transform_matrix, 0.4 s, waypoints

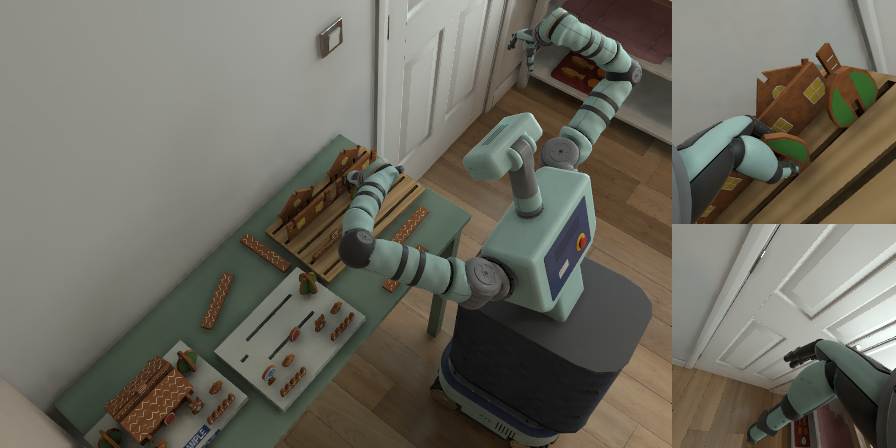R 379 -412 294, 0 0 -100, 87 -50 0, 81, tips 13 -10 103, 18 89 104, 3 90 105. L 594 83 48, 0 0 -100, -99 12 0, 4, tips 13 -32 104, 18 -49 105, 3 -48 105. Base. Camera -87 1036 1647, 35 -43 -83, -81 -58 -4
right matrix: 0.500 0.866 0.001 0.379 0.866 -0.500 0.003 -0.412 0.003 0.000 -1.000 0.294; gripper: 0.081; thumb: 0.013 -0.010 0.103; index: 0.018 0.089 0.104; middle: 0.003 0.090 0.105
left matrix: -0.115 -0.993 -0.005 0.594 -0.993 0.115 0.001 0.083 -0.001 0.005 -1.000 0.048; gripper: 0.004; thumb: 0.013 -0.032 0.104; index: 0.018 -0.049 0.105; middle: 0.003 -0.048 0.105
base: 0.000 0.000 0.000

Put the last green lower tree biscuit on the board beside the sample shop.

right matrix: 0.500 0.866 0.001 0.379 0.866 -0.500 0.001 -0.412 0.002 0.000 -1.000 0.294
left matrix: -0.115 -0.993 -0.004 0.594 -0.993 0.115 0.001 0.083 -0.001 0.004 -1.000 0.071; gripper: 0.000; thumb: 0.014 -0.041 0.101; index: 0.017 -0.044 0.103; middle: 0.003 -0.045 0.104
